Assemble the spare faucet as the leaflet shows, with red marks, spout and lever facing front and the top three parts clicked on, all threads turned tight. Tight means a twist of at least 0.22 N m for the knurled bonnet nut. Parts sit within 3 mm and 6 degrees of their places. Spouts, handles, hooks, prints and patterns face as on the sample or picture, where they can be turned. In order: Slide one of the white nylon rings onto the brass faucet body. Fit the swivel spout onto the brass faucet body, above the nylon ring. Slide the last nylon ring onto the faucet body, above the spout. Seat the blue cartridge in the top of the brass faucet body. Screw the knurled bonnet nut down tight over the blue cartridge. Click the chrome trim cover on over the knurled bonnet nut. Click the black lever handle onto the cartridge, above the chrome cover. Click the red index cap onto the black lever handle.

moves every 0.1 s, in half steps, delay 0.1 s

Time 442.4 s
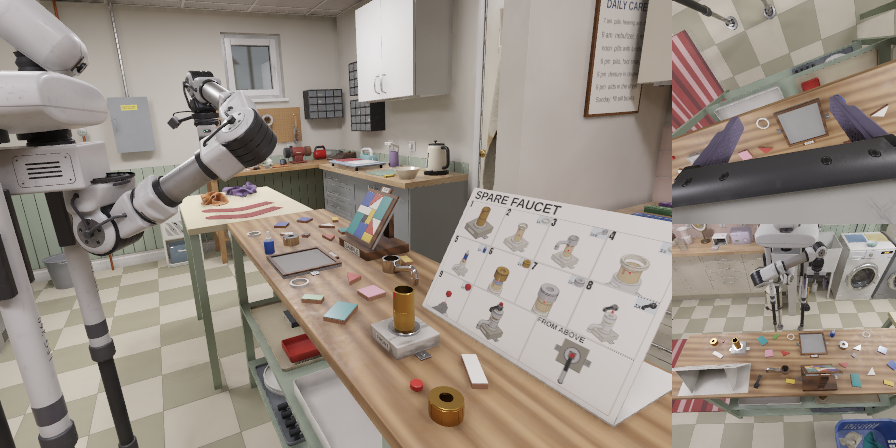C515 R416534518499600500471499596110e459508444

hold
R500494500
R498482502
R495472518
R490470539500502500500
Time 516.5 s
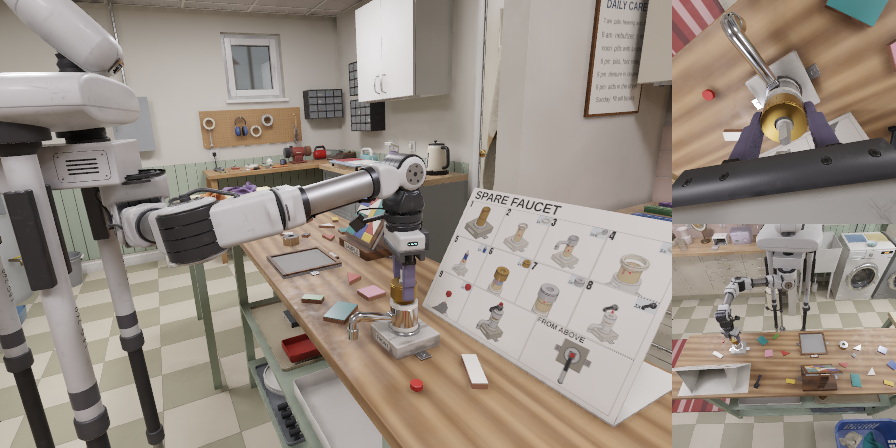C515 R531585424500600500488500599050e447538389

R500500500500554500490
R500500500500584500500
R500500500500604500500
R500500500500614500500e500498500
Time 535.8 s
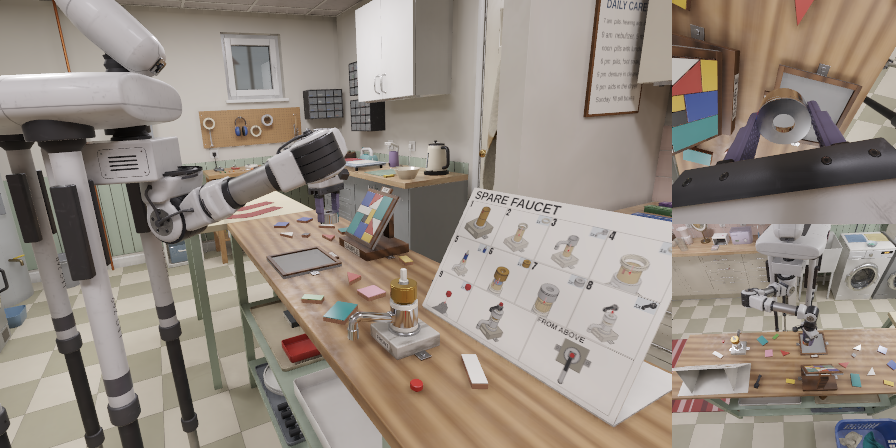C515 R495573530501600500438500422058e490519436

R535478390500496500500
R535480390e456516408
R535482390498498500500
R537484388498498500500
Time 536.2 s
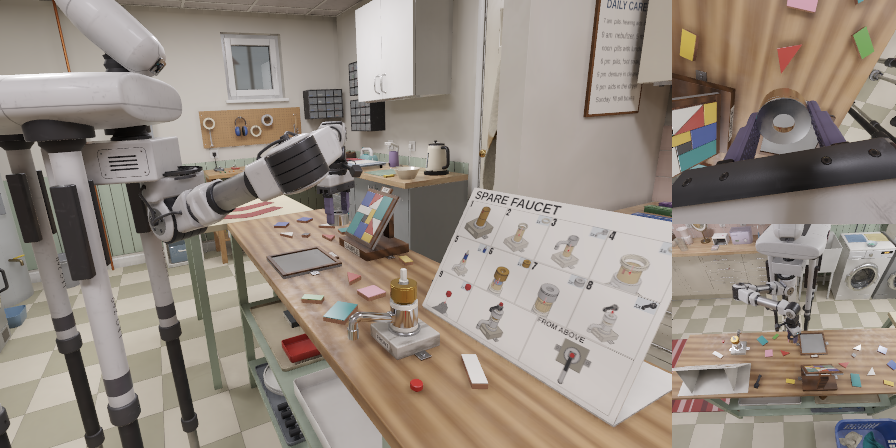C515 R501569511501600501439501420058e483520421

R537482388
R535484388500498500500
R535486390
R537488390498496500500
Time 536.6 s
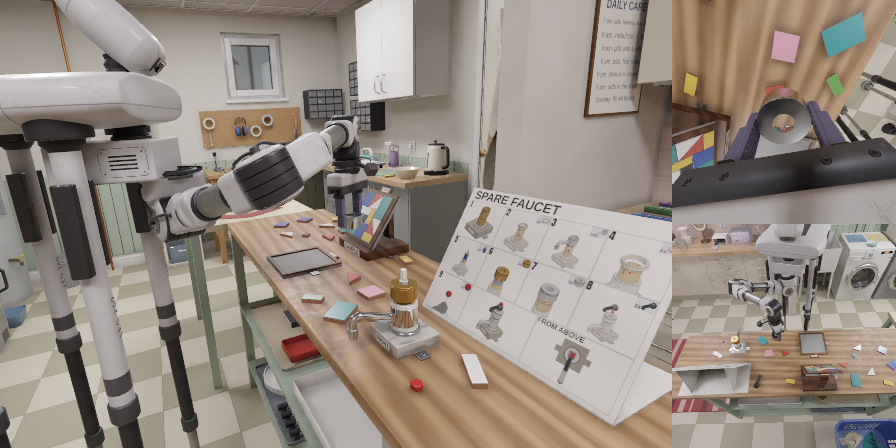C515 R510566486501600501441501420058e470524402

R537488388e439490454
R537490388e439488458
R535492388500498500500e448498463
R537494388
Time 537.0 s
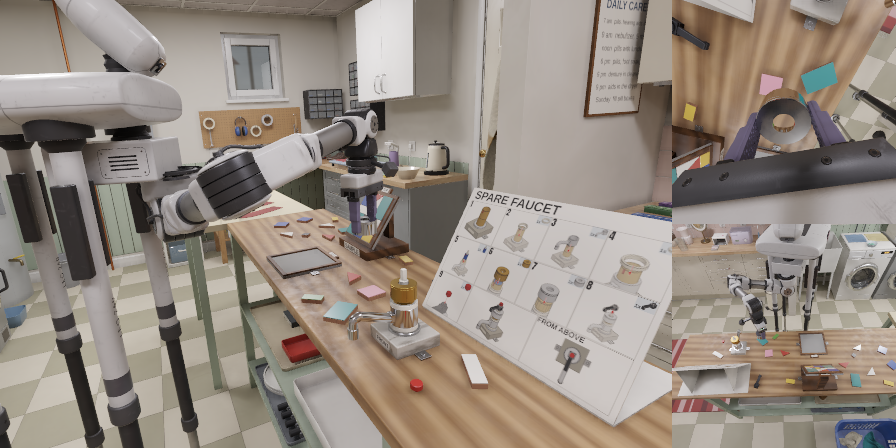C515 R517564466501600500442500419058e461523395

R537496388500498500500
R537500388500498500500e457486481
R535502390e463482486
R534506398498498498500
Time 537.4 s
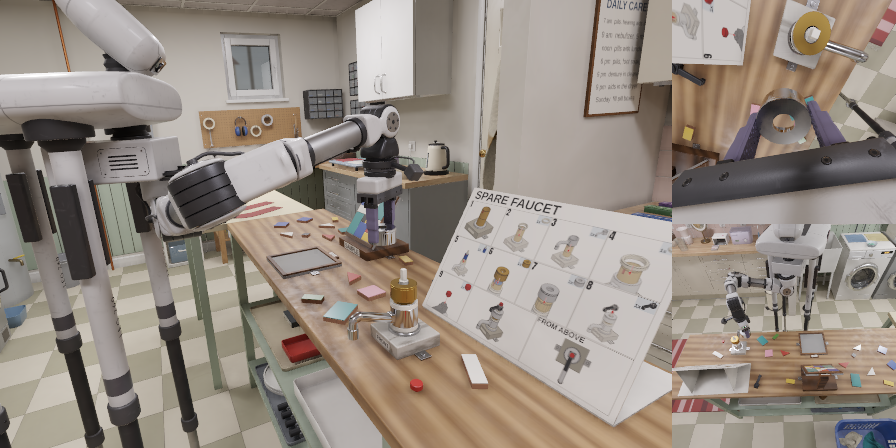C515 R526563441500600501443501418058e451523389

R529514414
R520520441498498500500
R512518467
R505512488
